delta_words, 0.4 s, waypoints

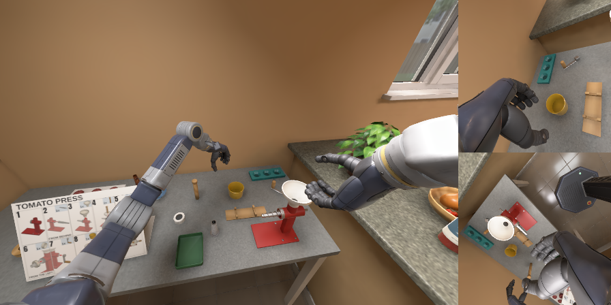R 202 218 258, -26 35 90, 11 94 -33, 42, tips 15 18 124, 21 76 125, 4 75 126, -12 76 122, -28 78 109. L -37 419 550, 5 100 2, -66 4 -75, 51, tips 15 -12 124, 21 -78 125, 4 -78 125, -13 -80 122, -27 -82 109. Base. Camera 723, 0 54 84, 100 0 0

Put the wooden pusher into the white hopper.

R right 0 tipaway 0 close 1t500500500i500501500m500500500r500499500l500500500 L left 113 down 85 away 51 tipnear 1 ccw 16 tipleft 2 close 1t500498500i500499500m500499500r500500500l500500500 B500500500
